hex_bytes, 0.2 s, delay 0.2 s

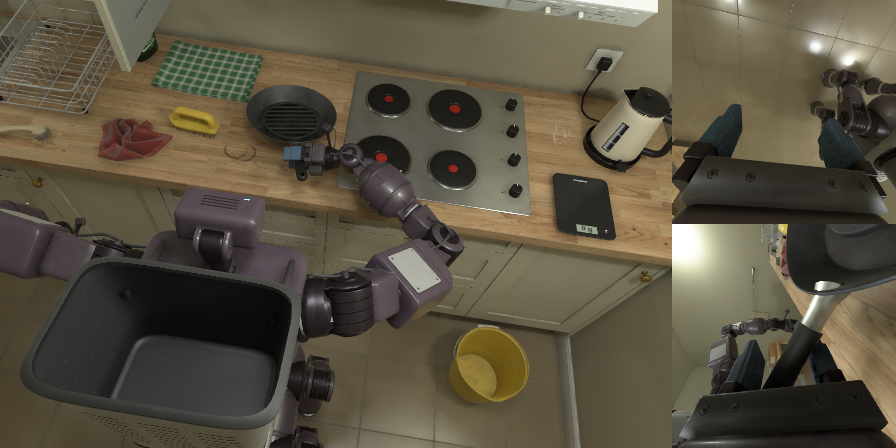R -65 1114 875, -98 17 11, 20 93 30, 54. L -666 1363 637, 0 100 -1, 99 0 -15, 94. Camera 2134, 5 86 51, 100 -6 0

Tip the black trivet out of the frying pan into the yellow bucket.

82B79E7F181180976CFFE800800800800800800000
